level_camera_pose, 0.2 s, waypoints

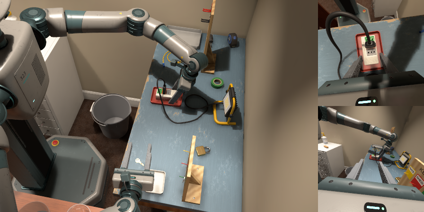R -56 935 529, 9 23 97, 100 -2 -9, 58. L 82 1110 913, -35 93 6, 17 0 99, 67. Camera 1131, 1 79 61, 100 -1 0
R486734382509523597600498491058 L520777478465593506517500599067

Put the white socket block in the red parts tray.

L521772478
